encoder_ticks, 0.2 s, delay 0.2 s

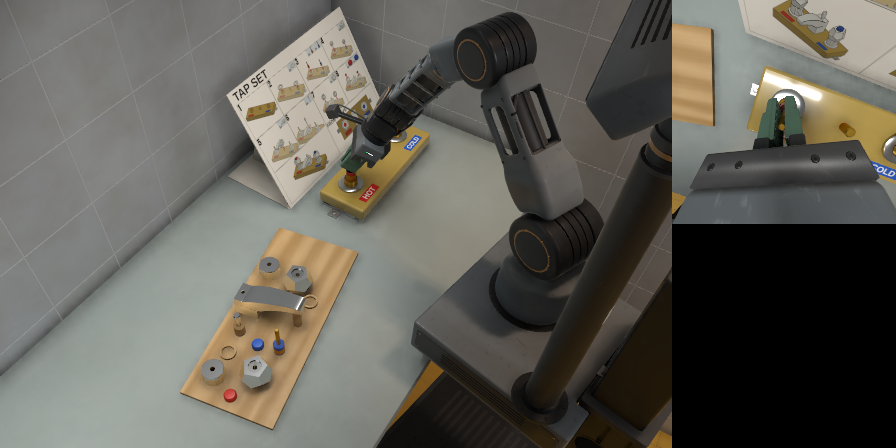R joints 13 36 110 58 27 77, 553 -37 949, 38 31 -87, 64 -77 1, 7. Torso joints 573. Base. Camera -149 724 1938, 46 -47 -76, -71 -70 0
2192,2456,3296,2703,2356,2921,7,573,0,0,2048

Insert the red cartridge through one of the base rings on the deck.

2189,2495,3284,2739,2339,2882,0,573,0,0,2048
